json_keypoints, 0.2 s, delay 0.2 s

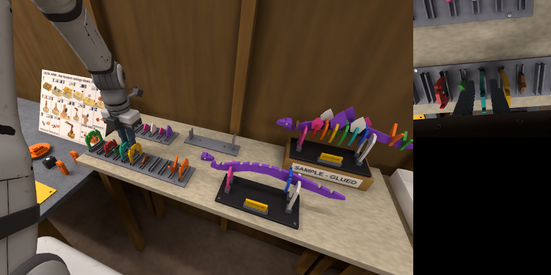R 490 255 58, 0 0 -100, 0 -100 0, 22. Base. Camera 109 -178 471, 74 29 -61, 37 -93 1
{"arm": {"points": [490.8, 255.0, 178.0, 490.2, 276.2, 58.0, 490.2, 233.8, 58.0]}, "base": [0.0, 0.0, 0.000]}

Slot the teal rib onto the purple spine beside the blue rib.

{"arm": {"points": [490.9, 255.2, 174.1, 490.3, 265.3, 54.1, 490.2, 245.0, 54.1]}, "base": [0.1, 0.0, 0.000]}
